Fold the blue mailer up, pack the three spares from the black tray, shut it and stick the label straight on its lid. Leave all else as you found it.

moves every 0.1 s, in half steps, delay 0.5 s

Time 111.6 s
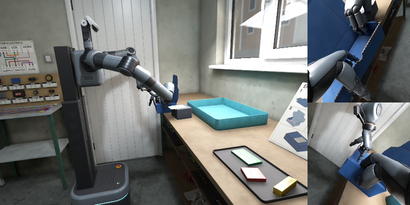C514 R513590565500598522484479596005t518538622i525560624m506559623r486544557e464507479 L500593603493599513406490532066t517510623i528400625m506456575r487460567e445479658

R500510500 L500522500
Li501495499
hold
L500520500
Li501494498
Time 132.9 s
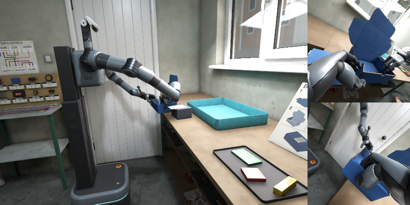C514 R513590564492598520458479588004t518540621i525562625m506559623r486544556e469509490 L492587616523537410403500476027t517475624i525432625m506432625r487460566e385532685

L504502499t501491498
Lt501491498i500505499m500504499r500500498
Lt501491497i500504499m500503499
Lt501491498m500503499r500499499
Lt501491498i500505499m500504499r500499499
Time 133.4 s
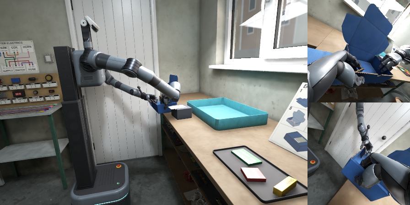C514 R513590564492598520458479588004t518540621i525562625m506559623r486544556e469509490 L493587611523538410403500476013t517468623i525438624m506439624r487460564e381540681

Lt501492498m500504499r500499499
L503502501t500494498m500503499r500500499
L502504506t500498499i500501499m500501499r500501500
L502504512t500501500i500499500m500499500
L499504528t500502500i500498500m500498500r500500501
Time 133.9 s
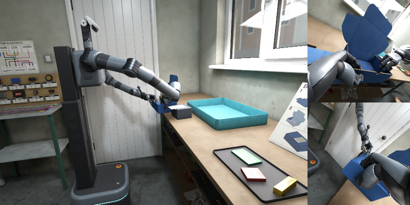C514 R513591564492598520458479588004t518540621i525562625m506559623r486544556e469509490 L493587611523538410403500476004t517463622i525441624m506442623r487459562e381540680

L496506548t500502500i500497500m500497500e541416549
L493508564499500503500t500502500i500497500m500497500e547402549
L492504573t500506500i501494500m500493500r500500501e531418533
L495502546t500514501i501488501m500487501r500501502e514454516
Lt500515501i501488500m500487501r500501503
Li501492500
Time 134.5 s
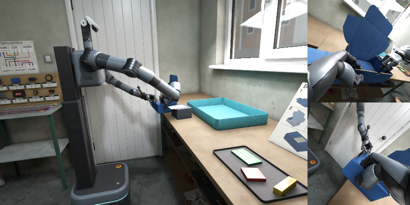C514 R513591564492598520458479588004t518540621i525562625m506559623r486544556e469509490 L492587615523537410403501476008t517465622i525439624m506440623r487459562e386531686

Lr500500502
hold
hold
hold
Rt500507498i500494498m500496499
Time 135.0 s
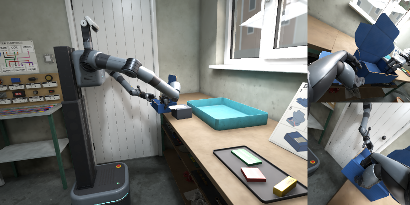C514 R513591564492598520458479588004t518540621i525562625m506559623r486544556e469509490 L491587626523537410403500476035t517479623i526427624m506427624r487460565e390520691

Rt500502500i500499500m500499500 Lt500501500
Rt500499500i500501500m500501500
Rt500499500i500501500m500502500
Rt500499500i500502500m500502500
Rt500498500i500503500m500503500r500500501
Rt499492500i501506500m500507500r500499503
Rt499488501m500507501r500498507
Rt499489501m500506501
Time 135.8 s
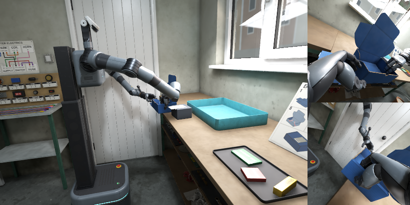C514 R513591564493598520458479588008t518537622i525563625m506560623r486543556e469509490 L491587626523537410403500476041t517482623i526425624m506425624r487460566e390520691

Rr500498511
hold
Rr500499509
R497522503r500500509
R495512504r500500510
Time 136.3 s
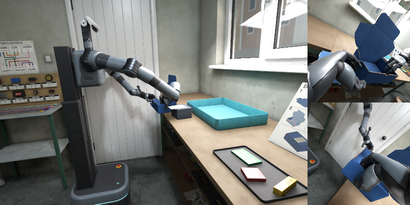C514 R514591564493598520458479588025t517527623i526569625m506568624r487542558e469509489 L491587626523537410403500476041t517482623i526425624m506425624r487460566e390520691

R495500504r500501511
R495490504r500502510
R497484503m500501500
Rr500503503 L498500501
Rr500499497
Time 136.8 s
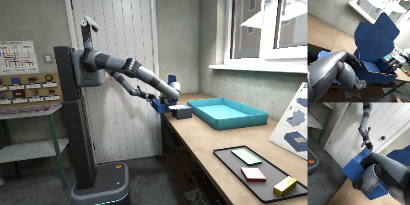C514 R514590564493598521459478589029t517524623i526570625m506569624r487539567e468509488 L491587626522537410403500476041t517482623i526425624m506425624r487460566e390520691

Rr500499494
R501500497r500499494
R500492500t500497501i500503500m500503500r500500495 L496502508
R498472507r500500497 L482502534
R496452512t500497500i500503500m500503500 L470502558497496499500
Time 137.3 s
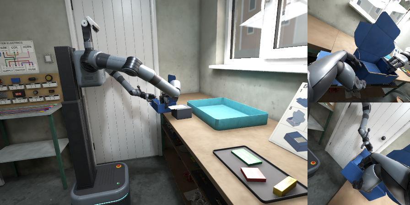C514 R513588564491598519458479589029t517524623i526570625m506570624r487541573e469507488 L491587626523537410403500476041t517482623i526425624m506425624r487460566e390520691

R495442510 L460502561492486496500
R498446513499502498500t500497500i500503500m500503500 L457502552487474492500i500499500
R503466527497506497500t500492500i501508500m500508500 L458500536481462488500e446512498
R505488538494510496500t500487500i501513500m500513500 L458502526476454485500e450524492
R505498545492510494500t500483500i502516500m500516500 L459504523473450484500e454530489
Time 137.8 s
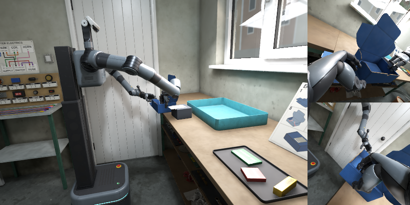C514 R513582565491598519459479589035t517521624i526572625m506572624r487540567e469504487 L488588633524537410403500475041t517482623i526425624m506425624r487460566e388516692

R506498547492512494500t500481500i502518500m500518500 L462510520476450485500e463538486
R506496547494512494500t500483500i502516500m500517500 L468522511479458488500
R505496545493510492500 L474538499485472493500
R505496545493510492500 L483556487492484494500
R505498545493512492500i500501500 L488560483
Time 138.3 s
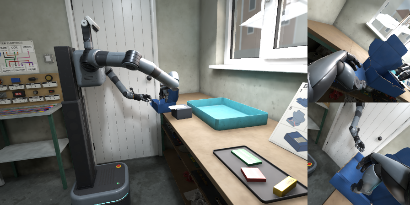C514 R514575574496599514464485592065t517506624i527588625m506588625r487540567e470498489 L477588644560514422421502439042t517482623i526424624m506424624r487460566e375518692

R505502543494510494500t500499500 L493538487
R505506537494508496500
R504518524496506495500
R503530514499504496500
R500540506
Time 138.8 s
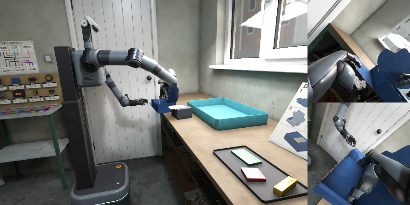C514 R516574586504600507474494596093t517492623i529602625m506602625r487540567e473495496 L472599644574504433433500425042t517482623i526424624m506424624r487460566e371532685

R500546500
R502552499500500500500
R500554500
R500554500
R499550498
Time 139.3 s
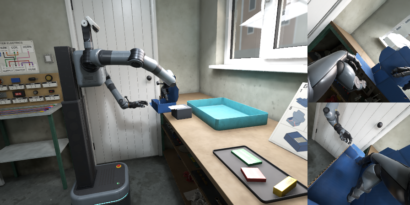C514 R517581591506600504477497597094t517491623i529602625m506602625r487540567e474497502 L471600643574504433433500426042t517482623i526424624m506424624r487460566e371533685

R500542500
R500536500
R500532500
R499528498
Rt500502501
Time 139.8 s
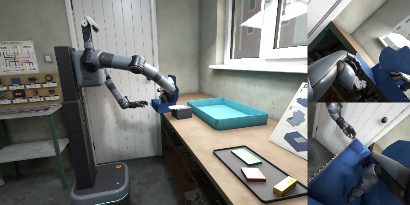C514 R517594591506600504477497597094t517491623i529602625m506602625r487540567e473507505 L472600643574504433433500426042t517482623i526424624m506424624r487460566e371533685

R501528496498500501500
Rt501503501
Rt501502501
Rt501506502i500498500m500498501r500500499
Rt501513503i500495501m500494501r500500497
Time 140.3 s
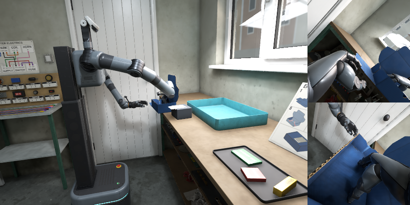C514 R517598591507600505478497597096t516489622i529601625m506601624r487540567e473511507 L471599643574503433433501426042t517482623i526424624m506424624r487460566e371533685

Rt501518504i499492502m500492502 L505500502
Rt501513503i500494501m500495501r500500497
Rt501510503i500496501m500496501r500500497
Rt501509503r500500497
Rt501508502i500497501m500497501r500500497
Rt501506502i500498501m500498501r500500497
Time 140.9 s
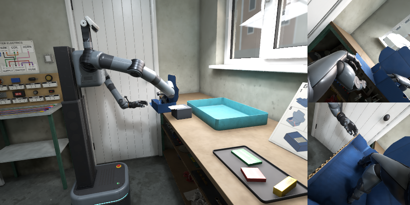C514 R517598591507600505478497597095t516490623i529601625m506601624r487540565e473510507 L471599643574503433433501426042t517482623i526424624m506424624r487460566e371533685

Rt501504502i500499500m500499501r500501498 L508526504
L513560508
Rr500501501 L527562510
Rt501507502m500498501 L541538509
Rt501513504i500497501m500496501 L551516507
